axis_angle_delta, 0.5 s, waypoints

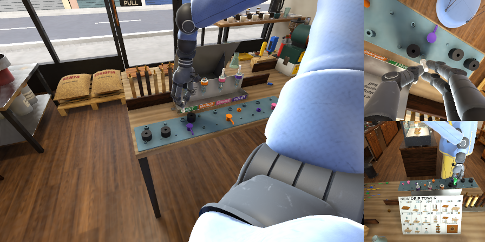R 580 -528 917, -2 11 -99, 4 99 11, 0, tips 0 -11 175, 15 13 178, -15 3 175. Base. Camera 114 -67 1373, 53 -52 -66, -70 -71 0

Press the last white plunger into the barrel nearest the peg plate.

position: 1.3 -7.4 11.6; rotation: 0.08 0.06 -1.00 13.0; thumb: 0.0 1.0 -0.5; index: 0.0 -1.2 -0.5; middle: 0.0 -0.2 -0.1
